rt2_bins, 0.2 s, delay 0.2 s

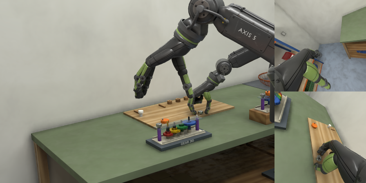R 435 -443 875, 0 0 -100, 97 25 0, 35, tips 16 22 124, 24 72 125, 6 71 126, -10 40 66, -21 39 59. L 312 474 1225, 0 0 -100, -100 0 0, 96, tips 15 12 123, 21 -106 124, 4 -106 125, -13 -107 122, -28 -104 102. Base. Camera 6 1472 1517, 34 -90 -26, -94 -34 -6

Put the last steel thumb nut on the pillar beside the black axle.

0 128 128 128 128 128 128 189 128 130 128 128 126 128 128 126 128 128 128 128 128 128 128 128 128 128 128 128 128 0 128 128 128 128 128 128 128 128 128 128 128 128 128 128 128 128 128 128
